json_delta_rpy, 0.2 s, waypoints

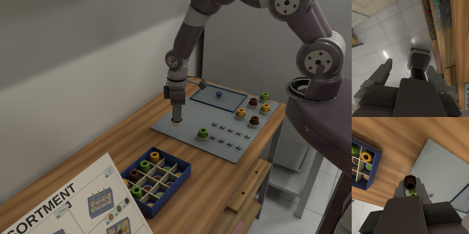R 313 -511 122, 0 -1 -100, -34 -94 1, 30. L 426 231 267, 0 0 -100, 0 -100 0, 94. Base. Camera 682 311 727, -34 -76 -56, -91 40 0

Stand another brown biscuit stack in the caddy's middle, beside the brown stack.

{"right": {"position": {"x": 41.3, "y": 42.1, "z": -0.9}, "rotation": {"roll": 0.7, "pitch": -0.2, "yaw": 0.5}, "grip": 0.26}, "left": {"position": {"x": 0.0, "y": -0.1, "z": 0.0}, "rotation": {"roll": -0.1, "pitch": 0.0, "yaw": 0.0}}, "base": {"forward": 0.2, "left": 0.1, "turn_left": 0.0}}
